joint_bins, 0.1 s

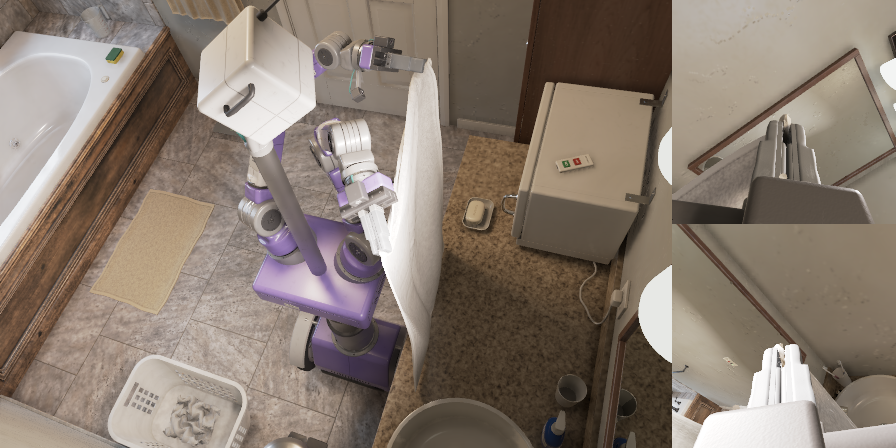R joints 115 -43 -22 71 -17 55 37, -220 -343 1709, -83 -53 -17, -42 79 -44, 4. L joints -23 43 87 60 -26 34 28, 212 -288 1705, -18 -97 13, -68 22 70, 5. Torso joints 329. Camera -624 -575 2567, 42 32 -85, 34 -92 -18

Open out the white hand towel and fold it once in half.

128 128 128 128 128 128 128 0 128 128 128 128 128 128 128 0 128
